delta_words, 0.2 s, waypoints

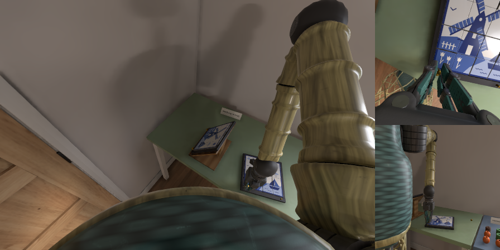R 317 826 275, 0 100 0, 94 0 -34, 11. Camera 882, 0 77 64, 100 0 0

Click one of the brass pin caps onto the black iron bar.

R left 5 down 4 near 10 tipaway 0 close 11
